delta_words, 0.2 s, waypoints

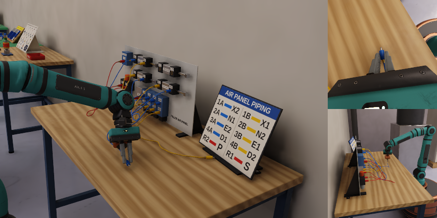R -107 580 1091, 18 84 -51, -94 0 -33, 13. Base. Camera 617, 2 32 95, 100 -5 0

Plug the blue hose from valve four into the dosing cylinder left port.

R right 1 up 50 away 3 ccw 1 close 13 B500500500
